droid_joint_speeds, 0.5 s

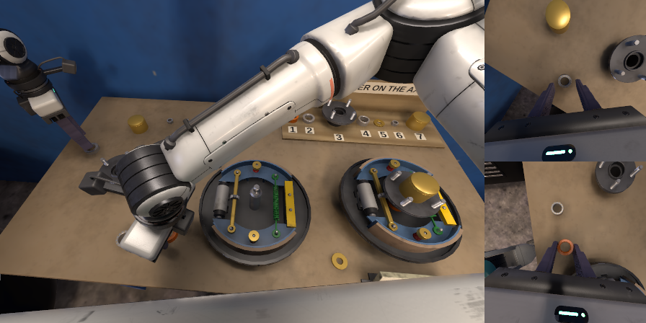R joints 101 -6 -108 108 82 -59 51, 290 139 64, 10 23 -97, 92 -40 0, 39. L joints 90 44 -105 52 99 -78 -46, 583 424 53, 1 0 -100, -81 -59 -1, 54. Torso joints 368. Base. Head -4 54. Camera 143 -5 507, 58 -4 -81, -7 -100 0

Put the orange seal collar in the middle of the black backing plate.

[0.26, 0.67, 0.15, 0.45, 0.29, -0.11, -0.31, 0.77, 0.00, 0.00, 0.00, 0.00, 0.00, 0.00, 0.00, 0.58, 0.001, 0.000, 0.000, 0.000, 0.00, 0.00]
